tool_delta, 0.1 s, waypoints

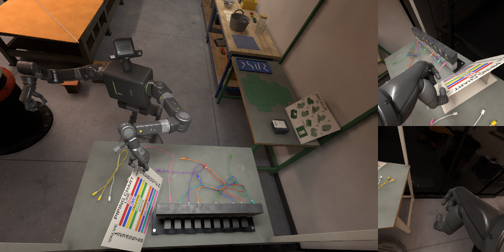R -736 894 657, 33 93 -15, -41 0 -91, 14, tips 18 26 106, 17 68 108, 6 44 74, -10 40 66, -22 40 59. L -133 892 323, -23 92 -31, -93 -12 34, 14, tips 18 -27 107, 17 -67 108, 6 -44 74, -10 -40 66, -21 -39 59. Base. Camera 2057, 12 81 57, 99 -15 0

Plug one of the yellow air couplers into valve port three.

R501500500500499500499t500500501i500500500m500500500r500500500l500500499 L500498501500500500501t500501500i500500500m500500499r500500500l500500500 B488451469
